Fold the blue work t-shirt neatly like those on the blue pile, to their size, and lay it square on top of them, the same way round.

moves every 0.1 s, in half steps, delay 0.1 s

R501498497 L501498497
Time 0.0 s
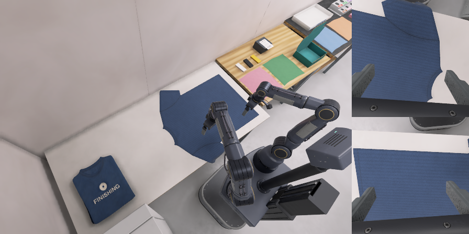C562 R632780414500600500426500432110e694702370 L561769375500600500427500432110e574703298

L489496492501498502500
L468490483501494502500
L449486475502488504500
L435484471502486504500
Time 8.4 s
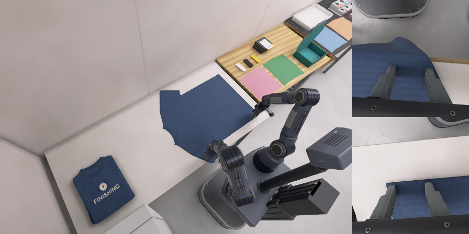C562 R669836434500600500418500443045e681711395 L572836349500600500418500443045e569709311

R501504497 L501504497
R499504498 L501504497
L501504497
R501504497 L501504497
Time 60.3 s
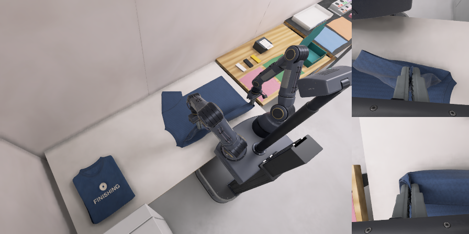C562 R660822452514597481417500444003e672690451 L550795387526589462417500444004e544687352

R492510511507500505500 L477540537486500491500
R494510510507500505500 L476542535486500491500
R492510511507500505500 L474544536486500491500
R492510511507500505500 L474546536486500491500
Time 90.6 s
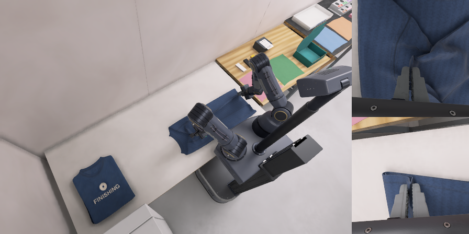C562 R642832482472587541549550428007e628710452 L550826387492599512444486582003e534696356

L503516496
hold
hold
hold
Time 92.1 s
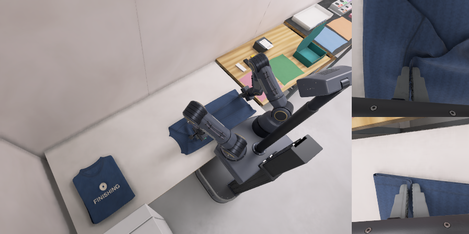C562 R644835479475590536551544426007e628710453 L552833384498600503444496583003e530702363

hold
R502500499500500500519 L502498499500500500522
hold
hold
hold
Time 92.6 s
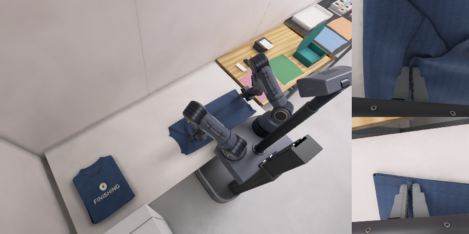C562 R644835479475590536551544426007e628711453 L552833384498600503444496583006e530702363

hold
hold
hold
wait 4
R503496496490500494500 L508500489496500497500
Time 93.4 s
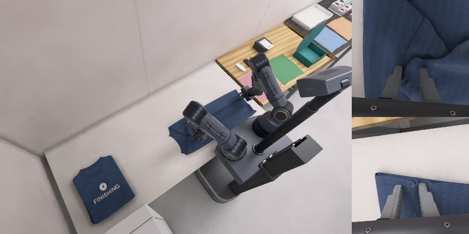C562 R644835479475590536551544426025e628710453 L552833384498600503444496583025e530702363

R505492493479500486500 L515498481493500495500
R512492485476500483500 L520498474490500494500
R522498473476500483500 L523496470489500492500
R524500465478500484500 L522492468487500493500
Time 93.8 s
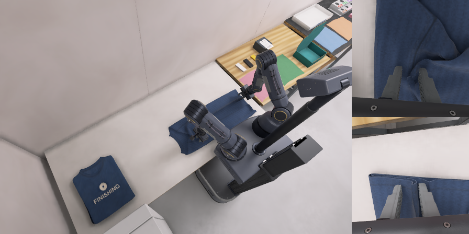C562 R646834477483596524554529421026e636703452 L555833380502600498444503583025e531701364

R524500465479500486500 L517484473487500493500
R520492469484500490500 L510474484490500494500
R517484477489500492500 L503466494493500495500
R512476485493502495500 L499464498495500496500
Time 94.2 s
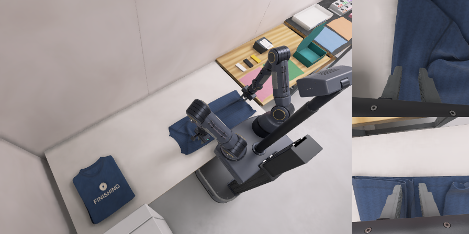C562 R650833471492599511556513418026e652698455 L557829376506599490444512582025e534698363

R510470493495508496500 L491462505497498499500
R508464498497512495500 L483460511498494505500
R503460496497516495500 L474454516499492507500
R503454496498520496500 L471448518499490507500
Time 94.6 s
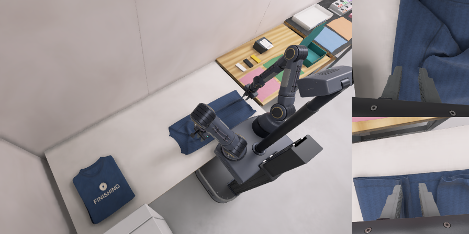C562 R652826469497600508551509415026e674694456 L555821378506599489442513580025e537693354

R504448495496522497500 L467442519500488509500
R505444497495524496500 L466436522499488512500
R504444500496524493500 L465434523499490512500
R504440498496526493500 L463432524499488512500
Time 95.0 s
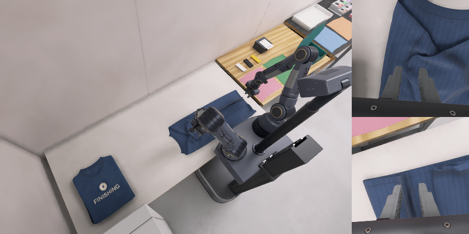C562 R652816469501600506537505407026e683688448 L548808382500599489435509575025e545686346

R505442497497526495500 L464434521498488510500
R505442497497524495500 L465436523498488510500
R505448497495522496500 L468442521500490509500
R502452499495520496500 L471446518500490509500
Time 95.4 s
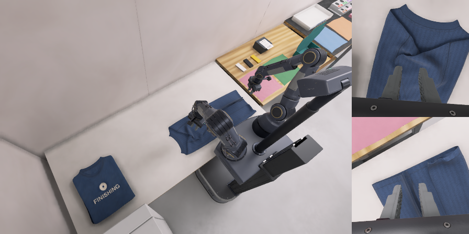C562 R653804469506600503520502402026e687683439 L540795387494599488428504569025e552682340

R504460498498518496500 L475454513500492509500
R504468498498514496500 L480464513499494507500
R504482498499508498500 L489480506
hold
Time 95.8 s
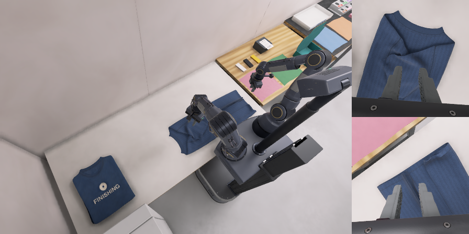C562 R654796469508600500508500400026e690681433 L535786391489599487425500566025e555680338

hold
R501500497
hold
B499499500
B492492501
B482481502
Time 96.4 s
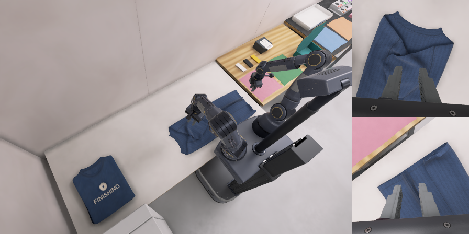C562 R654796469508600500507500400026e690681433 L535786391489599487425500566025e555680337

B471471502
B463463503
B459460503
B460460503
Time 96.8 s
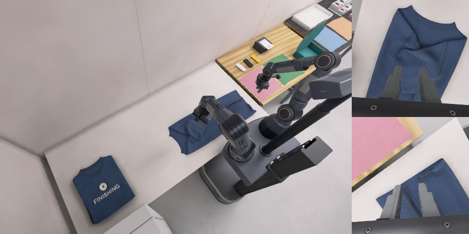C562 R668796466509600500508500400026e704681430 L550786387489599487424500565025e570680334

B467467503
B475474503
B487487501
hold
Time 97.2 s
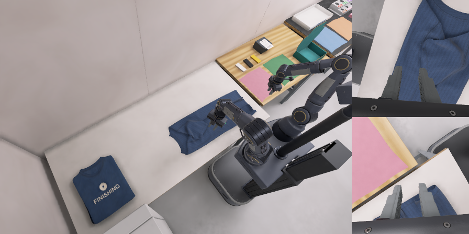C562 R687796462508600500509500400026e723681427 L570786382489599487424500565025e590680330

hold
hold
hold
hold
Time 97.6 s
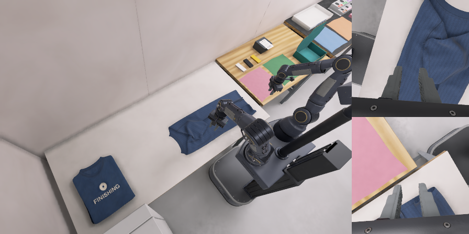C562 R687796462509600500509500400026e724681427 L570786382489599487424500565025e591680329

hold
hold
R500500496500504500517 L508500520502494499516
R499500494501510502500 L516500544504486498500
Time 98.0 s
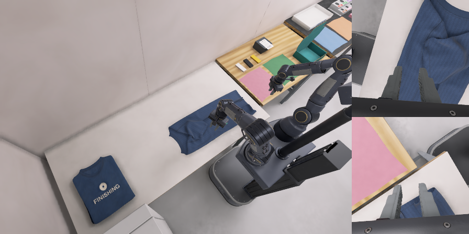C562 R688796462508600500509500400026e725681427 L571786382489599487424500565025e591680329

R498500492501514502500 L520500560504482498500
R497500490501514502500 L520500560504482500500
R496500488501514502500 L523502565506482499500
R497502490501516502500 L525504566506480499500
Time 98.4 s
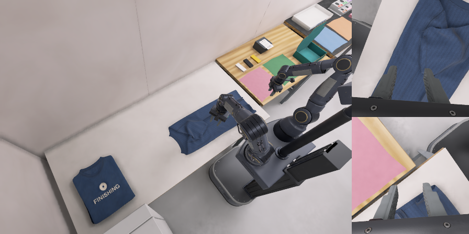C562 R687796461508600500501500400043e724681426 L574786393492599488417500555041e587682337

R495504491499518503500 L527504569506478499500
R494506489499518503500 L529506573506476499500
R493506488502516504500 L530506575505476497500
R493506488502518504500 L530508575507476496500
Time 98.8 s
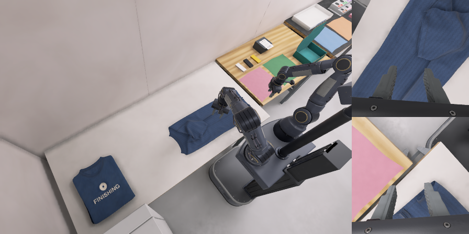C562 R686797459506600499488500401043e724681427 L580787408494599491409498542041e583685348

R493506488501518502500 L532508574508476498500
R491508487499520503500 L535510574508476498500
R491510487499520503500 L537510575508476498500
R491510487501520502500 L539512574508474498500
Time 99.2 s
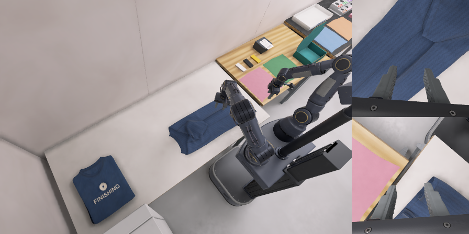C562 R684799457504600500476501403043e723681427 L586789423497600494403499526041e582689360

R491510487502518504500 L543512573506472499500
R490512485502518504500 L542512568506474499500
R488512486502520504500 L545514569506474499500
R488512486499520503500 L543516565504476500500
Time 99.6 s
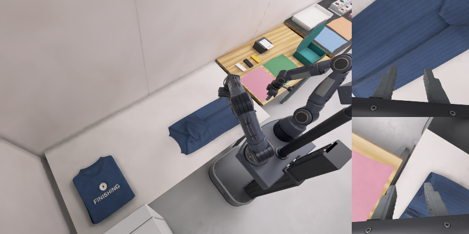C562 R682801455502600500462501407043e722681428 L595792439499600498400499506041e585694373

R488514486499520503500 L548520565501476502500
R488516486499520503500 L548522565502478504500
R485516485499520503500 L547526564500478504500
R485518485499520503500 L545530560499478503500e533542564
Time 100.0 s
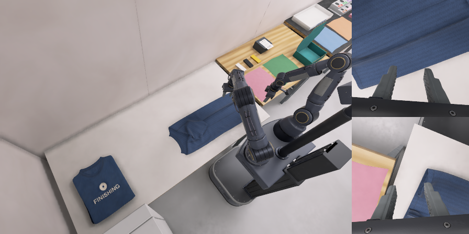C562 R680804452500600499449500414043e719682430 L605796453498600499401498489041e592699386

R485520485497520504500 L547534559499478503500e535548563
R485524485497520504500 L544536558502478504500
R484524483496518502500 L546536557502480504500
R484526483496518502500 L544538554501480502500
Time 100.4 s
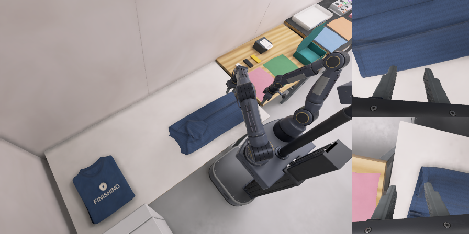C562 R676809450498600498437497422043e714683434 L614803466496600498404496474041e600708399

R484528486497518504500 L543540552499480503500
R485528485499516503500 L541540548499480503500
R485528485499516503500 L542538546501482502500
R485528485499516503500 L539536540502484504500
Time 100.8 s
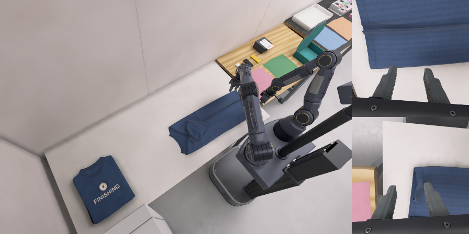C562 R673815447496600496428494431043e707685438 L624812477495600496409493460041e611720410

R485526485498514501500 L538538539502484504500
R484526486496514502500 L537538537501484502500
R485524488497512504500 L535536536501484502500
R487522489499512503500 L529530530501486502500
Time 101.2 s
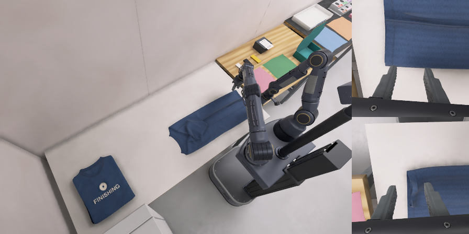C562 R670821445494600495421492439043e699689442 L632820486493600495414492449041e620734416

R493514490 L520518517
R497504495
L502498499
L501498497500500500500
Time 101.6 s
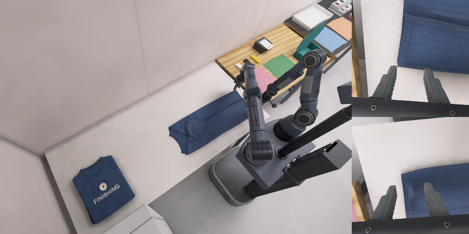C562 R668824443493600495418491444043e694690443 L636824490493600495418491444041e626743419

hold
hold
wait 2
R498498496 L500498496
L499498494
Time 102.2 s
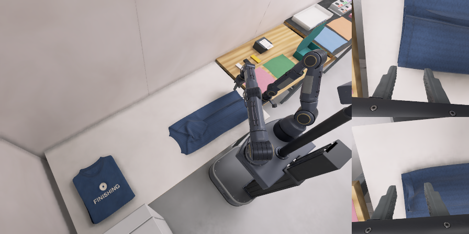C562 R668824443493600495418491444043e695690443 L636824490493600495418491444041e627744419

hold
R498500496
hold
hold
